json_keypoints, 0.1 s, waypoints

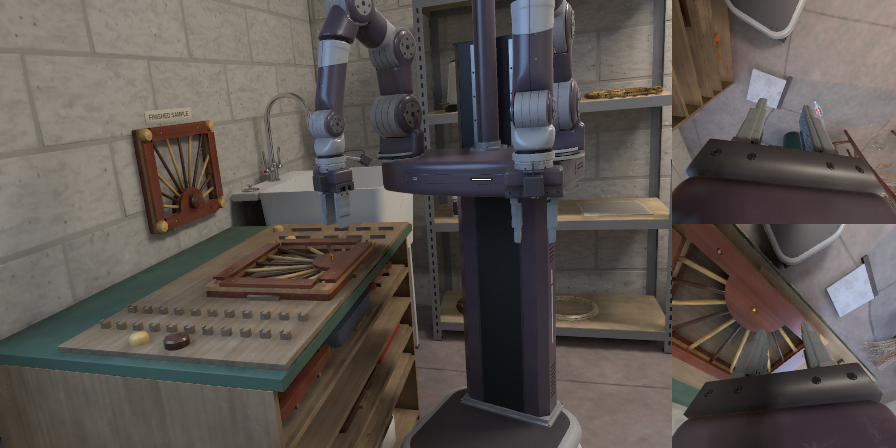R 286 -231 156, -1 0 -100, 29 96 0, 47. L 290 229 158, 1 0 -100, -30 96 0, 47. Base. Camera 1249 555 435, -75 -62 -22, -61 78 -10
{"right": {"points": [286.5, -230.6, 276.0, 276.2, -262.8, 156.1, 295.6, -198.6, 155.9]}, "left": {"points": [289.4, 229.3, 278.2, 280.2, 261.2, 158.1, 299.9, 197.4, 158.2]}, "base": [0.0, 0.0, 0.000]}

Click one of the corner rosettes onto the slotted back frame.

{"right": {"points": [287.3, -230.3, 276.6, 276.9, -262.6, 156.7, 296.0, -198.3, 156.5]}, "left": {"points": [289.5, 229.2, 278.2, 280.3, 260.8, 158.1, 299.8, 197.0, 158.3]}, "base": [-6.6, 19.3, -0.255]}
